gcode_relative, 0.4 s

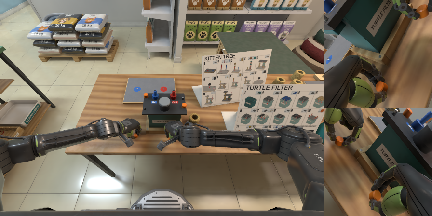R 396 -41 60, -1 0 -100, 92 39 -1, 15, tips 15 30 124, 23 59 125, 7 61 126, -10 42 59, -22 41 53. L 430 141 23, -1 -1 -100, -82 58 0, 14, tips 15 -31 125, 24 -60 125, 6 -59 126, -10 -42 59, -22 -41 53. Base. Head 0 52. Camera 98 1 681, 61 0 -79, 0 -100 0

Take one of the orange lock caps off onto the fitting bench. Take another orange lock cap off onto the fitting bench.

T1 G91 G1 X0.3 Y0.3 Z-34.7 A0.0 B0.0 C0.0 S0.0
T2 G91 G1 X-0.4 Y0.4 Z-6.2 A0.0 B0.0 C0.0 S0.0
